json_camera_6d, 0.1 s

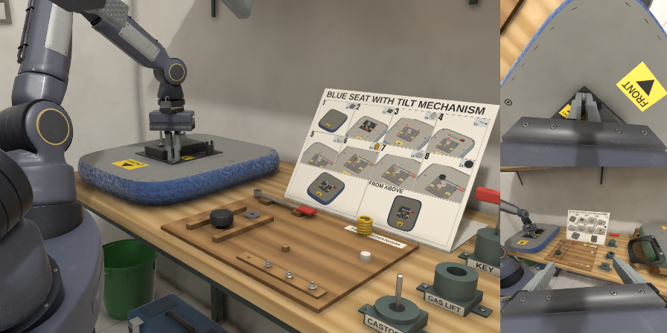R -62 -127 354, 43 17 89, 89 8 -45, 110. L -204 -28 1208, 0 96 28, -100 -2 7, 7. Base. Camera 391, 0 -96 -28
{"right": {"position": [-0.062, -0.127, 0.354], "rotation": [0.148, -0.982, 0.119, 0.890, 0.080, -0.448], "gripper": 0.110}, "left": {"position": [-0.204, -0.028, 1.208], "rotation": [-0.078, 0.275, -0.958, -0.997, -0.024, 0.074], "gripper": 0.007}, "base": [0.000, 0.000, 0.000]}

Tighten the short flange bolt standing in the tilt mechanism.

{"right": {"position": [-0.062, -0.127, 0.354], "rotation": [0.148, -0.982, 0.118, 0.890, 0.080, -0.448], "gripper": 0.110}, "left": {"position": [-0.204, -0.028, 1.207], "rotation": [-0.270, 0.265, -0.926, -0.963, -0.072, 0.260], "gripper": 0.022}, "base": [0.000, 0.000, 0.000]}
